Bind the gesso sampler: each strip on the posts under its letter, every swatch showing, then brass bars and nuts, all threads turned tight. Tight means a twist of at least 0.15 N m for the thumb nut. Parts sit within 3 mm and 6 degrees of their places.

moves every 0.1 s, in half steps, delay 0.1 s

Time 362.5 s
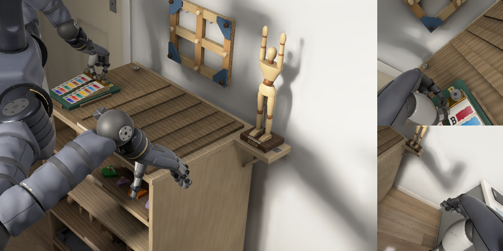C532 R489714530500600500584500554096t515488623i521606624m504606625r487607622l472604602e414693465 L431758748500600500408500461008t515470624i515439625m507455563r489458556l478458551e363647724

L498500501500604500500
L498500501500564500500
L500500500500524500500
hold
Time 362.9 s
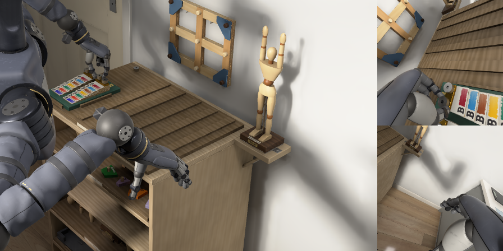C532 R489714530500600500584500554096t515488623i521606624m504606625r487607622l472604602e414693465 L430758748500600500401500511008t516468624i515437625m507455563r489458556l478458551e354658726

hold
L501500502500498500500t499490498i502511497
L501500502500490500500t500497499i501504499
L501500502500452500500t500501500i500499500
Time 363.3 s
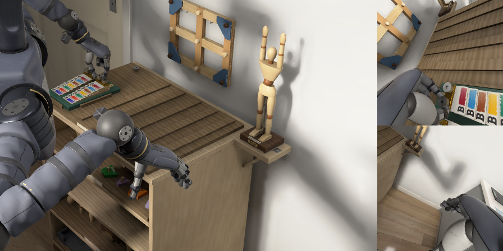C532 R489714530500600500584500554096t515488623i521606624m504606625r487607622l472604602e414693465 L430758748500600500400500508008t516469624i516437625m507455563r489458556l478458551e355657726

L501500502500410500500t500502500i499498500
L500498500500392500500t500502500i499497500
L502500499500390500500t500502500i500498500
L502500499500390500500e609454501
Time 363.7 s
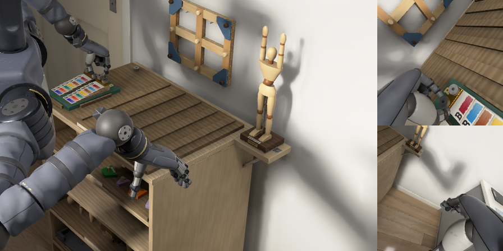C532 R489714530500600500584500554096t515488623i521606624m504606625r487607622l472604602e414693465 L430758748500600500415500447012t516472624i515434626m507455563r489458556l478458551e370642724

L498502501500390500500
L496502501502390499500e586496508
L498502499501398502500
L499500498501436502500
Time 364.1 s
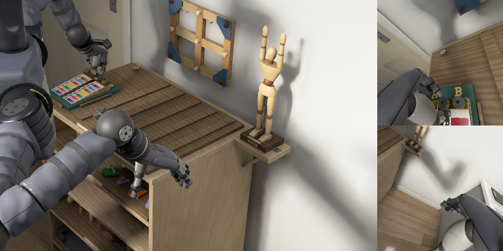C532 R489714530500600500584500554096t515488623i521606624m504606625r487607622l472604602e414693465 L430758748501600500481500402014t516473624i515433626m507455563r489457556l478458551e389640725

Li500499500m500501504r500500503l500501503
L498500501500496500500m500500506r500501504
L498500501t500501500r501503504l501502506
Lm500500504r500501505
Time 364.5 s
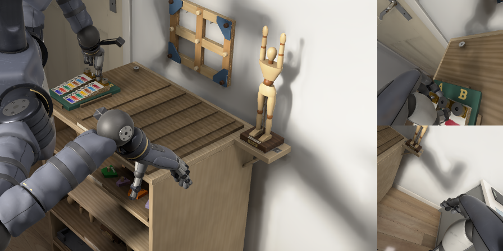C532 R489714530500600500584500554096t515488623i521606624m504606625r487607622l472604602e414693465 L430758748500600500501500400014t516473624i515432626m507456568r490458559l478460554e390641726

Lr500501505l500500503
Lm499500502r500500504l500500502
Lt499495500i500506500m499501504r500500503l501500502
L500500500500502500500
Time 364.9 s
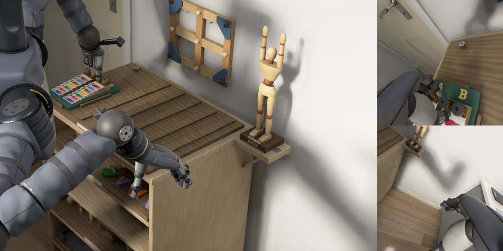C532 R489714530500600500584500554096t515488623i521606624m504606625r487607622l472604602e414693465 L430758748500600500500500400015t515474624i515432626m506456571r490460565l478461558e390641726

Li500506500
Lt500499499i500503499
L500500500500502500500t501491498i501510497m500500499r500500499l500500499
Lt502484495i503516494m500500497r500500497l500500497
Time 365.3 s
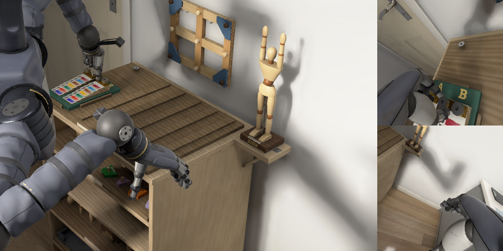C532 R489714530500600500584500554096t515488623i521606624m504606625r487607622l472604602e414693465 L430758748500600500499500400009t515471624i515438626m506457574r490460566l479461559e390641726

L501498502499526498500t502480494i503519493
L502498501499570498500m500500497r500500497l501500497e464486490
L502498501500600500500t502480493i503518493m500500497r500500497
L502498501500608500500m500500497l501499498
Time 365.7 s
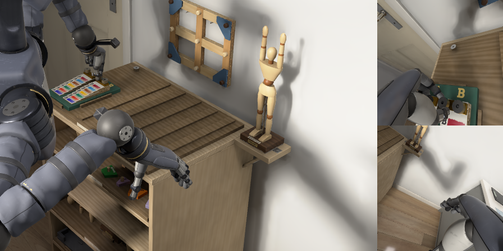C532 R489714530500600500584500554096t515488623i521606624m504606625r487607622l472604602e414693465 L430758749500600500456500410007t515470624i516440625m506457570r490460562l479461555e382639724

L502498499500608500500m500500497r500500497l500500498
L502498499502606499500
L499500498500606500500m500500497r500499497l500500498
L499498498500608500500
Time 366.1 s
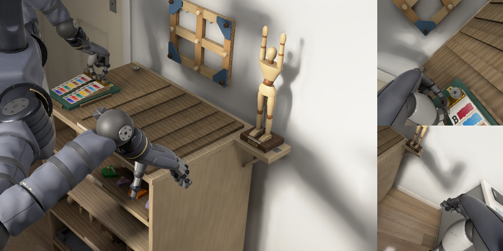C532 R489714530500600500584500554096t515488623i521606624m504606625r487607622l472604602e414693465 L431758749500600500408500460007t516470624i515439625m506456567r490460559l479460554e361649724

L499498498500590500500i503519493m500500497r500499498l500499498
L501498498500546500500
hold
Lt500482494m500499499r499499499l500499499
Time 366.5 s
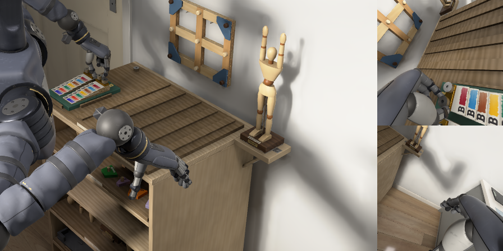C532 R489714530500600500584500554096t515488623i521606624m504606625r487607622l472604602e413693465 L431759748500600501401500511007t516469624i515438625m506456564r490459557l478459551e354658726

hold
L500498500
Lt501485496i503516495r500499499
Lt500494499i501506499r500499500
L499498498500494500500t500501500i500499500r500501500
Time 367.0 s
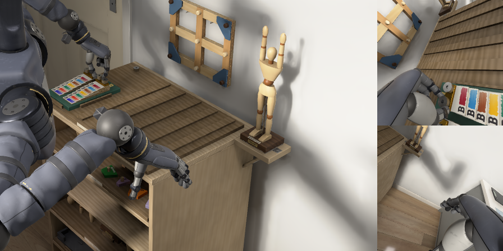C532 R489714530500600500584500554096t515488623i521606624m504606625r487607622l472604602e414693465 L431758748500600500401500510008t516469624i516438626m506455563r490458556l478458551e354658726

L500500500500458500500t500502500i500498500
L500500500500416500500t500503499i500497499
L499498498500394500500
L501498498499390498500t500502500
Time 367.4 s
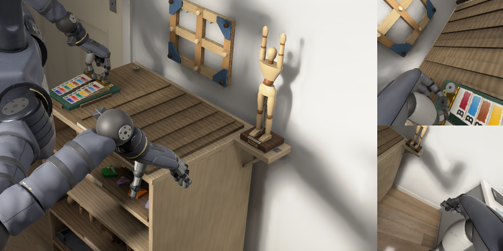C532 R488714530500600500584500554096t515488623i521606624m504606625r487607622l472604602e414693465 L430758749500600500405500468012t515472624i515435625m506455563r490459556l478458551e364646724

L501500502500390500500i499498500m500500501r500500501l500500501
L497502503500390500500m500501505r500500502l500501504
L496502501501390502500m500501504r500500504l500501503
L496502499501394502500m500500502r500500504
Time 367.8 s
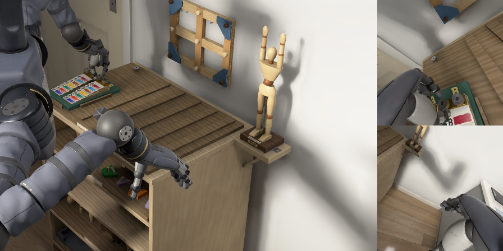C532 R489714530500600500584500554096t515488623i521606624m504606625r487607622l472604602e414693465 L431758748501600499460500408015t515474624i515433625m506456566r490459558l478459553e385640725

L498500499501430502500m500500502l500500502
L498500499r500500502l501502503
L498500501500496500500m500500502r500500502l501502503
Lm500500502r500500502l501501503
